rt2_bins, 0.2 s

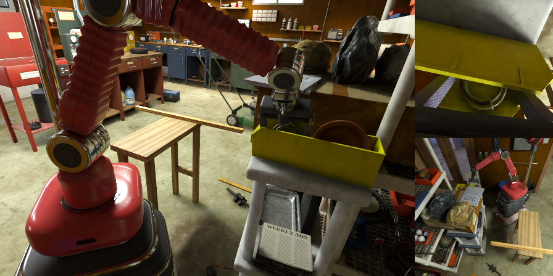R 631 -112 492, 39 34 -86, -73 68 -7, 112. Camera 191 -666 815, 28 85 -45, 96 -29 3

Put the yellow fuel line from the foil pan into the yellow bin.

0 126 126 133 128 128 128 31
